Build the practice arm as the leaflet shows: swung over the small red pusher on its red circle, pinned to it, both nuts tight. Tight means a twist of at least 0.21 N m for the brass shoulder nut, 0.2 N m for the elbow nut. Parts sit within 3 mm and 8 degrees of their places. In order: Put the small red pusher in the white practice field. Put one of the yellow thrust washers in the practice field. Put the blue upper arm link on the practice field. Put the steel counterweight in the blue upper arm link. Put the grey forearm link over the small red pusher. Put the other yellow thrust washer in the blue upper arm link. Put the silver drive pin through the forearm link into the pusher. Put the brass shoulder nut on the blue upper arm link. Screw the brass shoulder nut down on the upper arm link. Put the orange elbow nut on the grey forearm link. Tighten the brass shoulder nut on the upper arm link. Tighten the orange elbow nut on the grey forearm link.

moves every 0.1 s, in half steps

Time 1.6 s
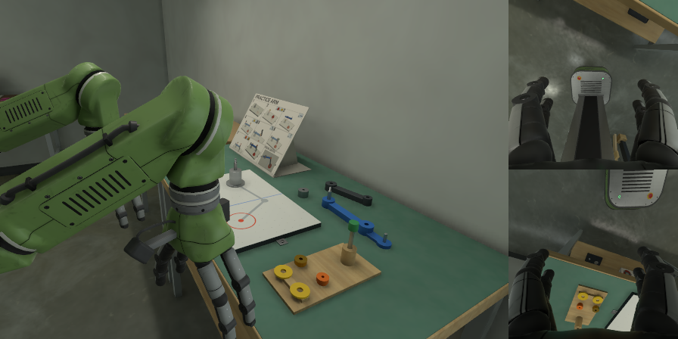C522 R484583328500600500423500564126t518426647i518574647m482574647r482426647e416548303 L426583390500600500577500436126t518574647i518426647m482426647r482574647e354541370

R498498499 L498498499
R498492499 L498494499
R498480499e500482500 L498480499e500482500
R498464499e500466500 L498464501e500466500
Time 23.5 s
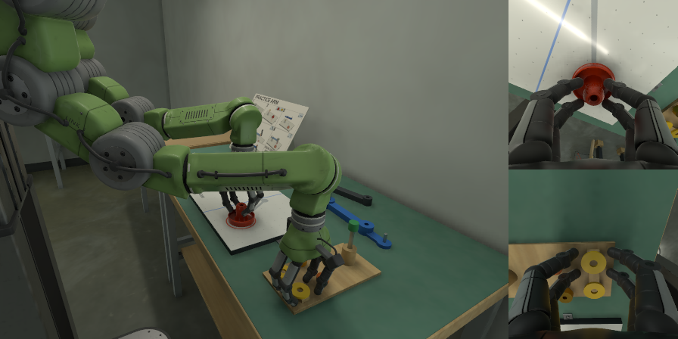C522 R526611361500600500413500451041t518472647i518528647m482528647r482472647e449544365 L493603427498600493586498448029t518522647i518478647m482478647r482522647e418545446

R496502501
hold
Rt500503500i500497500m500497500r500503500
Rt500508500i500492500m500491500r500509500
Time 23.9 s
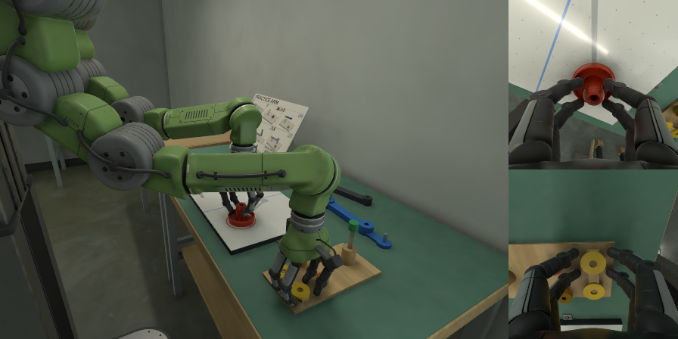C522 R526611361500600500413500451038t518473647i518527647m482527647r482473647e449544365 L493603427498600493586498448029t518522647i518478647m482478647r482522647e418545446

Rt500512500i500488500m500488500r500512500
Rt500506500i500494500m500494500r500506500
Rt500504499i500493498m500493498r500507498
Rt500507497i500489496m500489496r500511496
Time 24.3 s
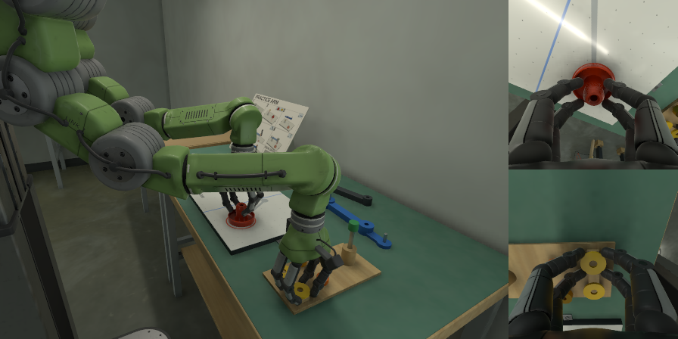C522 R526611361500600500413500451021t518481646i518518646m482518646r482482646e449544365 L493603427498600493586498448029t518522647i518478647m482478647r482522647e418545446

Rt500509496i500487495m500486495r500513495
Rt500508497m500489496
hold
Ri500490497
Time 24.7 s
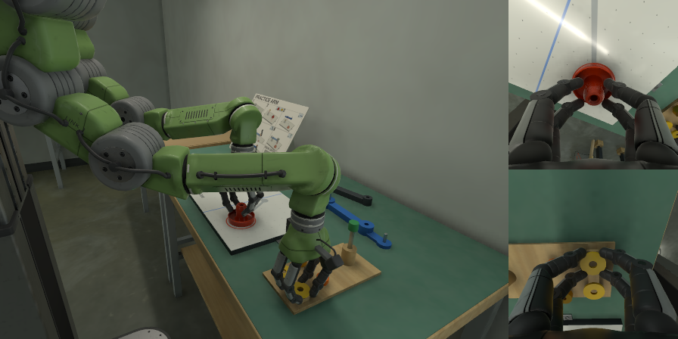C522 R526611361500600500413500451017t519483645i518517645m482516646r482483646e449544365 L493603427498600493586498448029t518522647i518478647m482478647r482522647e418545446

hold
hold
hold
R496496501
R497496503
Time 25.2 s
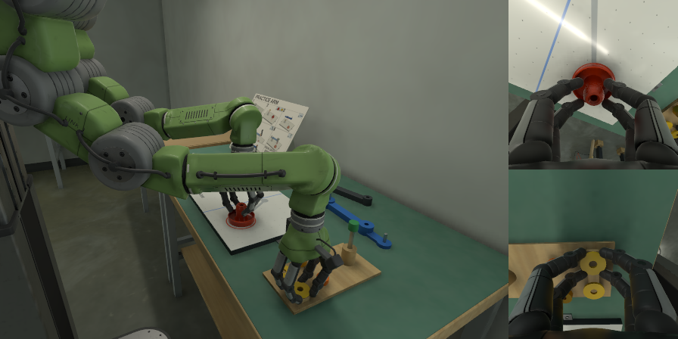C522 R526611361500600500413500451018t519483645i518517646m482517646r482483646e449544365 L493603427498600493586498448029t518522647i518478647m482478647r482522647e418545446

hold
hold
hold
R498480501 L498482501
R497458503 L498462501t500503500i500497500m500497500r500503500
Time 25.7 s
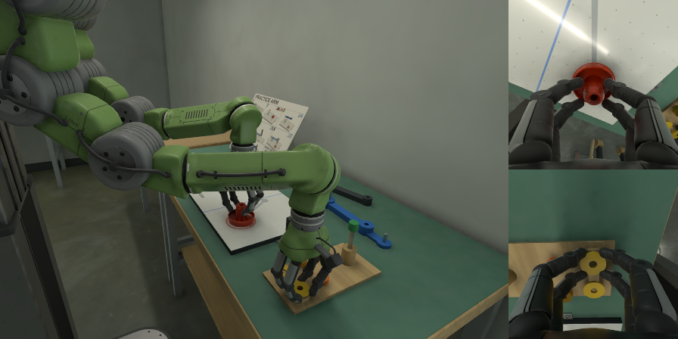C522 R526610362500600500413500451018t519483645i518517646m482517646r482483646e449543365 L493602427498600493586498448029t518522647i518478647m482478647r482522647e418544446

R489430520500496500500 L497436505500498500500t500505500i500495500m500495500r500505500
R482410540500492500500 L496420516500492500500
R472404570500488500500 L498422546498478501500
R462408594500482500500 L499438577499464502500i500499500
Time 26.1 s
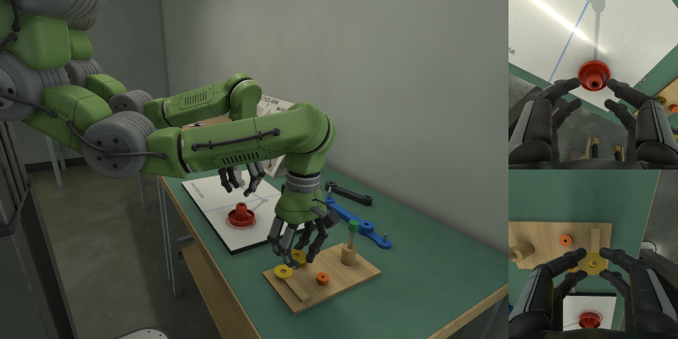C522 R523593369501600500415501447018t519483645i518517646m482517646r482483646e445538367 L493587431499600492589497455038t518527647i518473647m482473647r482527647e419540447

R456418610501478502500 L500464606501450504500
R456434616501478502500 L502486620501442504500
R454462619501478502500 L502498626501438504500
R453484621501476502500 L502498626503438503500
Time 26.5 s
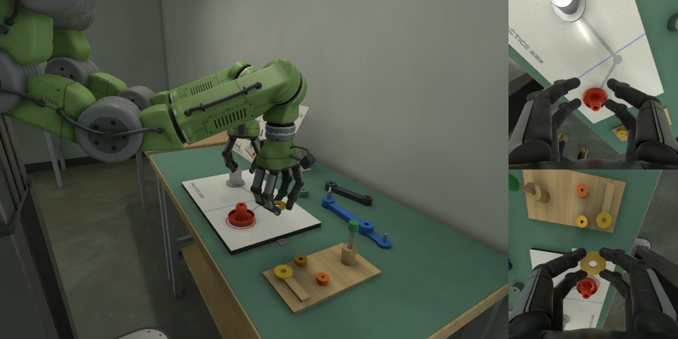C522 R514579393501600499425501434018t519483645i518517646m482517646r482483646e441533370 L494583455500600491600499494038t518527647i518473647m482473647r482527647e419539455

R453496621501476502500 L501498624503438503500
R453498621501476502500 L503498622505438503500
R451498622502476501500 L501500624505440503500
R452500619502478501500 L501500624505440503500
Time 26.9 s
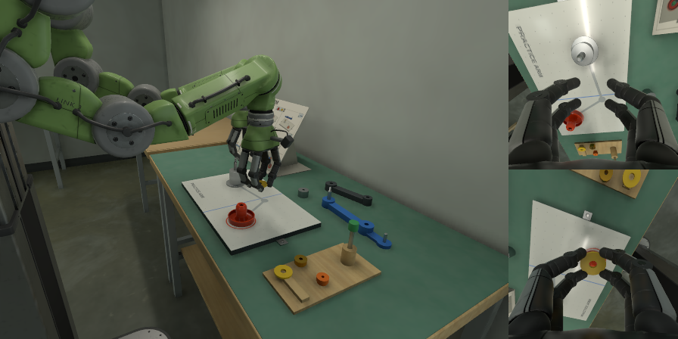C522 R504579419501600499437500422018t519483645i518517646m482517646r482483646e443533375 L495583482501600494592501538038t518527647i518473647m482473647r482527647e422538464

R457500607502480501500 L501498624505440503500
R463500591502482501500 L501500622505440503500
R474498561502488501500 L500508620505440503500
R482498534502494499500 L504518617506440500500
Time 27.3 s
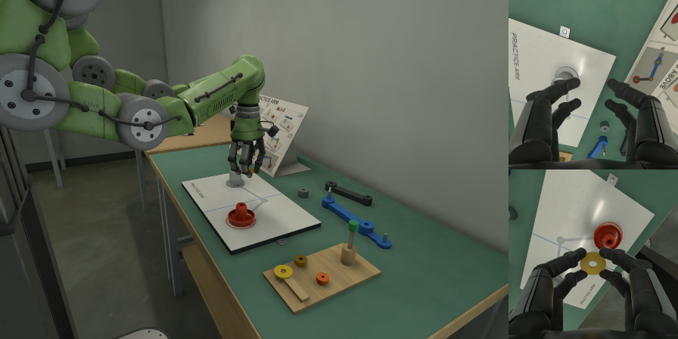C522 R497579438500600499447499415018t519483645i518517646m482517646r482483646e445533383 L495584508501600496566503575038t518527647i518473647m482473647r482527647e428535476

R491498513502496499500 L502532603506446500500
L501540585506456500500
L502534558506470500500
L500520531504484499500
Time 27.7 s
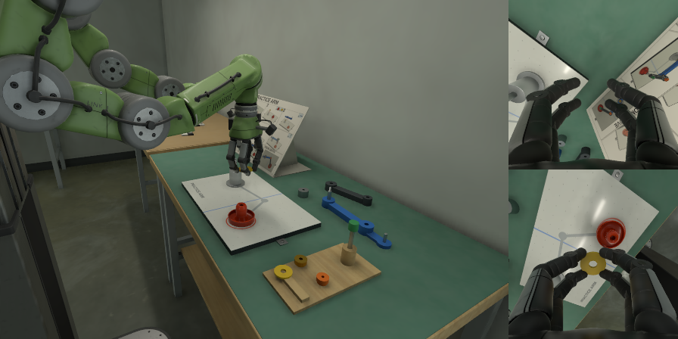C522 R496579440500600500449500414018t519483645i518517646m482517646r482483646e445533383 L496591528500600499538501592038t518527647i518473647m482473647r482527647e432533485

L499510511
L498502501501498498500
L499498496
hold
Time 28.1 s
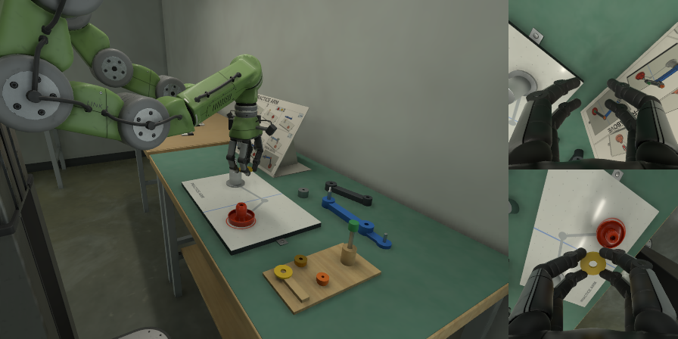C522 R496579440500600500449500414018t519483645i518517646m482517646r482483646e445533383 L496593529501600500535500594038t518527647i518473647m482473647r482527647e432533486

hold
hold
R499500498 L501498496
R501500498
hold
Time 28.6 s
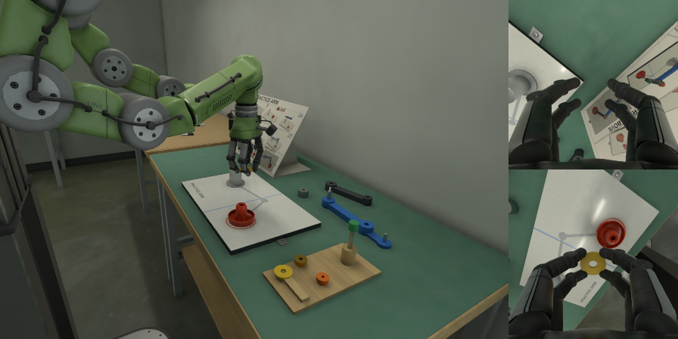C522 R496579440500600500449500414018t519483645i518517646m482517646r482483646e446533383 L496593529501600500536500593038t518527647i518473647m482473647r482527647e432533486

hold
hold
Ri501489496m501490496r501511496 B502501504
B506502516
B510504533
